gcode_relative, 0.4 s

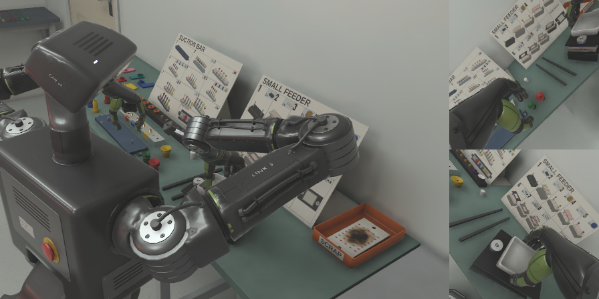R 395 -13 919, 2 1 -100, 99 12 2, 71, tips 16 2 125, 22 87 125, 4 88 125, -13 87 122, -28 85 109. L 380 332 965, 0 0 -100, -90 43 0, 40, tips 15 -19 124, 24 -74 125, 7 -74 125, -10 -40 66, -21 -39 60. Base. Camera -315 -624 1563, 66 56 -50, 67 -74 5

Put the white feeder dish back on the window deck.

T1 G91 G1 X0.4 Y0.7 Z-2.3 A0.0 B0.0 C0.0 S56.3
T1 M100 (thumb) -1.9 -0.1 -0.1
T1 M100 (index) -1.6 0.1 0.0
T1 M100 (ring) 0.9 -0.2 0.0
T2 G91 G1 X-0.4 Y-0.2 Z0.2 A0.0 B0.0 C0.0 S40.3
